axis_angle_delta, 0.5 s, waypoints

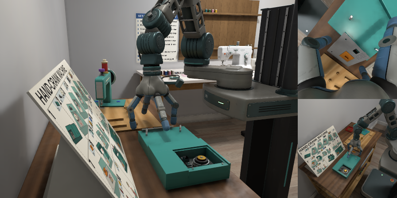R 446 119 48, -1 12 -99, 100 1 -1, 119, tips 0 -70 157, 124 0 138, 0 69 157, -124 0 138. Base. Camera 657 812 324, -26 -93 -26, -96 27 0

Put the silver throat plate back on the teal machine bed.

position: 0.0 0.0 -2.4; rotation: 0.43 -0.87 -0.25 0.1; gripper: 12.0; thumb: 0.0 -0.1 0.0; index: 0.0 0.0 -0.1; middle: 0.0 0.1 0.0; ring: 0.0 0.0 -0.1
base: 0.0 0.0 0.0
